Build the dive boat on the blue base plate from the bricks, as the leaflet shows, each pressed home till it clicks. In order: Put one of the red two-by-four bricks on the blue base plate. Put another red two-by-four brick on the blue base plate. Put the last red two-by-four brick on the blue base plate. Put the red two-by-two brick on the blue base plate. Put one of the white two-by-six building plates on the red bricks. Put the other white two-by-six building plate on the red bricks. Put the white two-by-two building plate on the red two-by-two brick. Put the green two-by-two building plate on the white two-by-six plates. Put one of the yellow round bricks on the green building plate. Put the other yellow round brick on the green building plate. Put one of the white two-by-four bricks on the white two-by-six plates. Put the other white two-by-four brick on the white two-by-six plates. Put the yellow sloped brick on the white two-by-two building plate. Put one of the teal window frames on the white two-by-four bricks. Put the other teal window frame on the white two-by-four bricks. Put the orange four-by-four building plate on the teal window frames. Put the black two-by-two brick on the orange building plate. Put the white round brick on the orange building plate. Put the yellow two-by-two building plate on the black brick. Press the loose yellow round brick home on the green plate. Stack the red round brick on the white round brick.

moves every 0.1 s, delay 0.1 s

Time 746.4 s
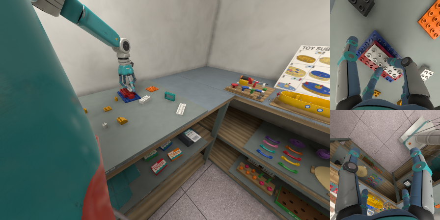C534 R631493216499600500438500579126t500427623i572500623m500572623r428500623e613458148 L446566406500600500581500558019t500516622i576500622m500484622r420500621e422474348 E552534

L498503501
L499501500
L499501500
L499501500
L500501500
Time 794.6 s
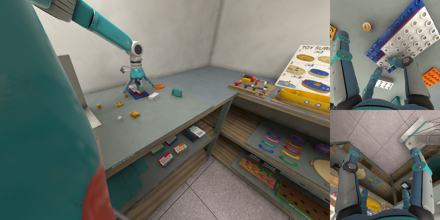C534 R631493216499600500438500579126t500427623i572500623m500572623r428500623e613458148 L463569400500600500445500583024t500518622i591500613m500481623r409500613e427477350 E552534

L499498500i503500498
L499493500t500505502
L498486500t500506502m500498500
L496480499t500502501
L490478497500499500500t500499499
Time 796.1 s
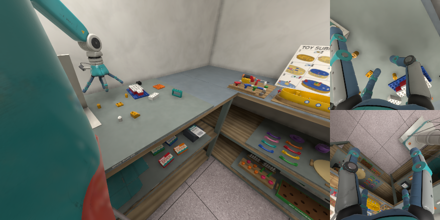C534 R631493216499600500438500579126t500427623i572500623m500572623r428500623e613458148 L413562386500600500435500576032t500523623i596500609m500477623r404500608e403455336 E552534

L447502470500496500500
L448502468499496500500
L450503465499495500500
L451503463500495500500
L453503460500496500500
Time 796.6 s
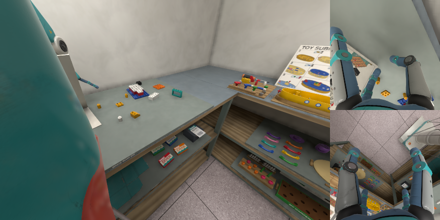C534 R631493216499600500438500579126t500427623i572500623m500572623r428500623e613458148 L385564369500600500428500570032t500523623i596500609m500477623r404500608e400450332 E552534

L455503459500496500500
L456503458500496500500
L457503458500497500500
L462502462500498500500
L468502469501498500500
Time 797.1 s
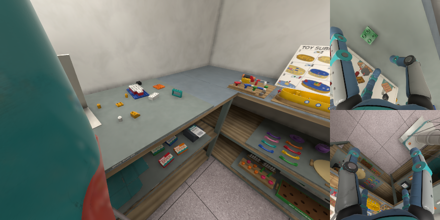C534 R631493216499600500438500579126t500427623i572500623m500572623r428500623e613458148 L363566349500600500423500564032t500523623i596500609m500477623r404500608e398451331 E552534

L478501479
L487501487
L494500494
hold
hold
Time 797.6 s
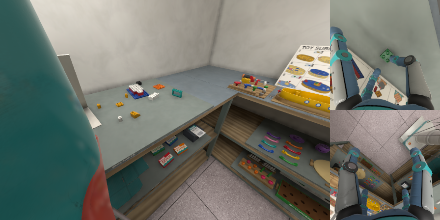C534 R631493216499600500438500579126t500427623i572500623m500572623r428500623e613458148 L352567338500600501422500563032t500523623i596500609m500477623r404500608e397456331 E552534

hold
hold
hold
L501500500
hold
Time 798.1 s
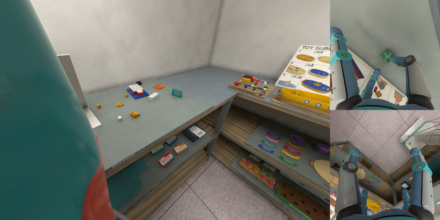C534 R631493216499600500438500579126t500427623i572500623m500572623r428500623e613458148 L353567338500600501422500563032t500523623i596500609m500477623r404500608e397456331 E552534

hold
hold
L499501503
L498505505499500500500
L498512504
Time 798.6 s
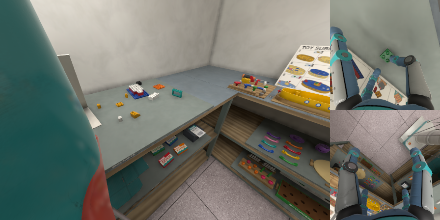C534 R631493216499600500438500579126t500427623i572500623m500572623r428500623e613458148 L353567339500600501422499563032t500523623i596500609m500477623r404500608e396456331 E552534

L499518502
L499517500500499500500e500519504
L500511499
L501505500
hold
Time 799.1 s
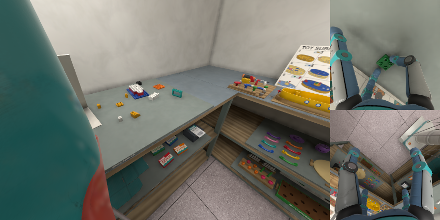C534 R631493216499600500438500579126t500427623i572500623m500572623r428500623e613458148 L352575340500600500422500562032t500523623i596500609m500477623r404500608e396464332 E552534

hold
L499499500
hold
Lt500496500m500505500
Lt500490500m500506500
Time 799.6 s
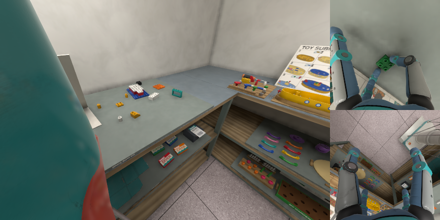C534 R631494216499600500438500579126t500427623i572500623m500572623r428500623e613458148 L352575340500600500422500562032t500523623i596500609m500477623r404500608e396464332 E552534

Lt500495500
Lt500499500m500506500
Lt500497498m500506497r500500501
Lt500494497i497500502m500510495r503500503
Li495500504r505500504
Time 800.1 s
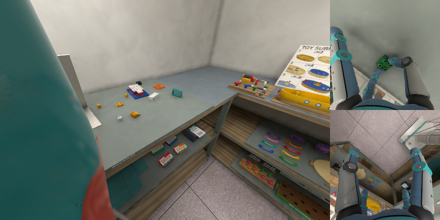C534 R631494216499600500438500579126t500427623i572500623m500572623r428500623e613458148 L352575340500600500422500562021t500518623i596500609m500483623r403500608e396464332 E552534

Lt500494498i495500504m500509496r507500505
Li495500504r505500504
Li495500504r503500502
L500499500i495500504r502500501
L500495500i494500504
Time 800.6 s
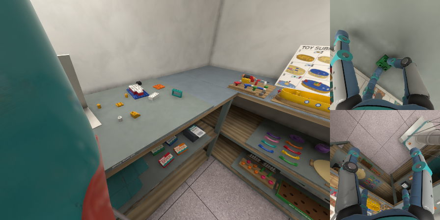C534 R631494216499600500438500579126t500427623i572500623m500572623r428500623e613458148 L352575340500600500422500562018t500516623i589500615m500484623r414500617e396464332 E552534

L500488500500501499500
L503477503500505500500
L508470506500509500500t500494497i496500502r497500498
L515471513500513500500i496500502r497500498
L522476519500515500500i495500502
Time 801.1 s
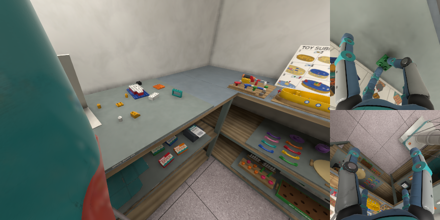C534 R631493216499600500438500579126t500427623i572500623m500572623r428500623e613458148 L354567341500600500426500568018t500516623i583500618m500484623r418500620e397456331 E552534

L531482526500519500500i496500502
L537487531500523500500i496500502
L541492534500527500500
L544497536499529500500
L544500537500531500500
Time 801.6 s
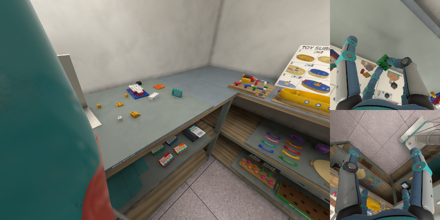C534 R631494216499600500438500579126t500427623i572500623m500572623r428500623e613458148 L371559356500600500457500590018t500516623i577500621m500484623r418500619e400444329 E552534

L542501536500532500500
L542502535500532500500
L542502535500531500500
L542503535500531500500
L542503536500531501500
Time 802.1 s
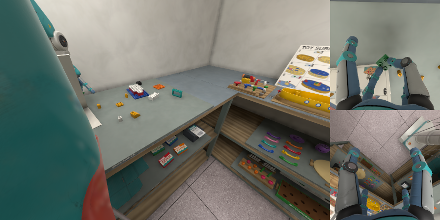C534 R631494216499600500438500579126t500427623i572500623m500572623r428500623e613458148 L394560375500600499514501599018t500516623i576500622m500484623r418500619e402448332 E552534

L543503536500531501500
L544502537500530500500
L544502537500528500500
L543503536501526500500e522533519
L538503531501521500500
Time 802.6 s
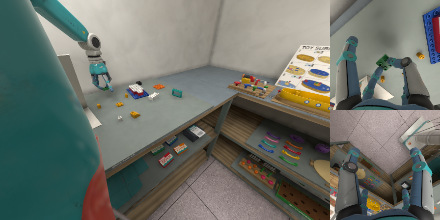C534 R631494216499600500438500579126t500427623i572500623m500572623r428500623e613458148 L418562395500600499565501576018t500516623i576500622m500484623r418500619e406464340 E552534

L532501526500516500500
L521500517500510500500
L513500510500505500500
L505500505
hold
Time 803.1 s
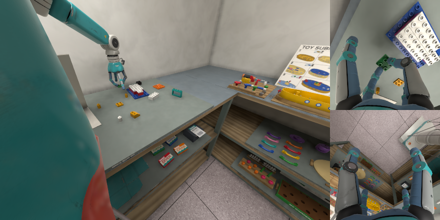C534 R631493216499600500438500579126t500427623i572500623m500572623r428500623e613458148 L433563408500600499583501556018t500516623i576500622m500484623r418500619e417475346 E552534

L500499500
hold
hold
L499498499500501500500
B504500501
B517500503
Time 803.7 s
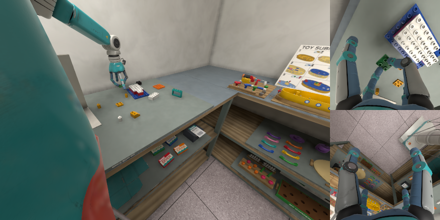C534 R631493216499600500438500579126t500427623i572500623m500572623r428500623e613458148 L433563408500600499583501556018t500516623i576500622m500484623r417500619e417475346 E552534

B531500506
B540500509
B540500510
B531500509
B516501503
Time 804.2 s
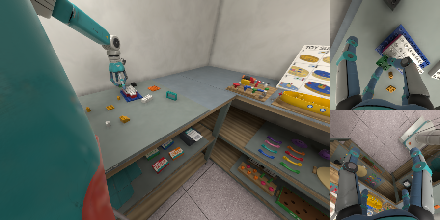C535 R631494216499600499438500578126t500427623i572500623m500572623r428500623e613457148 L433563408499600499583501555018t500516623i576500622m500484623r417500619e416475346 E552534

hold
hold
hold
L502500501
hold
